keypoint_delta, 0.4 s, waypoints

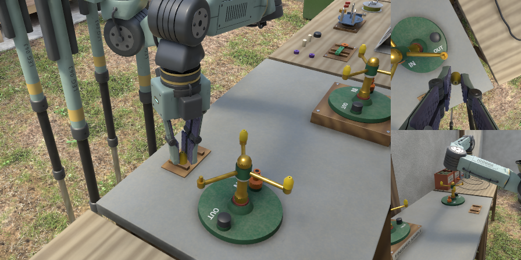R -26 432 534, -1 100 0, -90 -1 -44, 16. Base. Camera 612, 0 58 81, 100 0 0

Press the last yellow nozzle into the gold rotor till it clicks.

R532497485489499492516500507 B500500500
